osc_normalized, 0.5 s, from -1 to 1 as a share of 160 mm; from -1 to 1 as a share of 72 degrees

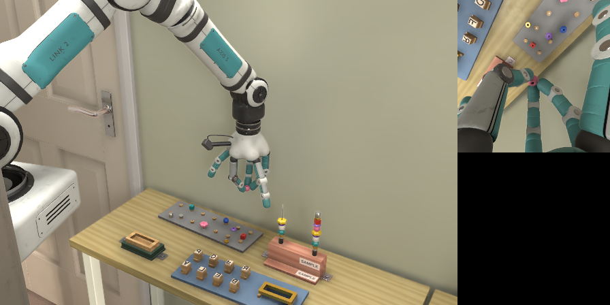R 540 -337 170, 0 1 -100, 86 -51 0, 11, tips 0 -14 146, 98 -32 140, 7 10 147, -8 11 147, -98 -32 140. Base. Camera -585 -613 832, 86 25 -44, 28 -96 0

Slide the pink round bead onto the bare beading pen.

[-0.301, -0.549, 0.134, 0.001, 0.000, -0.111, 1.00, 0.000, 0.000, 0.000, 0.000, 0.000, 0.000, 0.000, 0.000, 0.000, 0.000, 0.000, 0.000, 0.000, 0.000, 0.000, 0.000, 0.000, 0.000]
